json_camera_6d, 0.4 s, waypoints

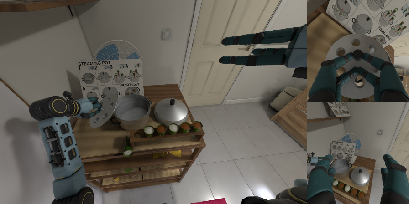R 215 -128 264, -46 -36 81, 88 -30 36, 112, tips 19 -66 131, 19 66 131, -19 66 131, -19 -66 131. L -282 30 561, 13 4 99, 73 -68 -7, 15, tips 18 15 129, 19 -16 130, -19 -5 126, -19 5 126. Base. Camera 577, 0 -73 -69
{"right": {"position": [0.215, -0.128, 0.264], "rotation": [-0.116, -0.880, -0.460, 0.881, -0.305, 0.361], "gripper": 0.112, "thumb": [0.019, -0.066, 0.131], "index": [0.019, 0.066, 0.131], "middle": [-0.019, 0.066, 0.131], "ring": [-0.019, -0.066, 0.131]}, "left": {"position": [-0.282, 0.030, 0.561], "rotation": [-0.672, -0.730, 0.124, 0.728, -0.682, -0.068], "gripper": 0.015, "thumb": [0.018, 0.015, 0.129], "index": [0.019, -0.016, 0.130], "middle": [-0.019, -0.005, 0.126], "ring": [-0.019, 0.005, 0.126]}, "base": [0.000, 0.000, 0.000]}

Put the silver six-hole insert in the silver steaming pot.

{"right": {"position": [0.216, -0.128, 0.264], "rotation": [-0.115, -0.880, -0.460, 0.881, -0.305, 0.362], "gripper": 0.112, "thumb": [0.019, -0.066, 0.131], "index": [0.019, 0.066, 0.131], "middle": [-0.019, 0.066, 0.131], "ring": [-0.019, -0.066, 0.131]}, "left": {"position": [-0.150, -0.022, 0.563], "rotation": [-0.439, -0.898, 0.026, 0.862, -0.413, 0.295], "gripper": 0.000, "thumb": [0.019, -0.005, 0.120], "index": [0.019, 0.016, 0.112], "middle": [-0.019, 0.015, 0.114], "ring": [-0.019, -0.015, 0.114]}, "base": [0.000, 0.000, 0.000]}
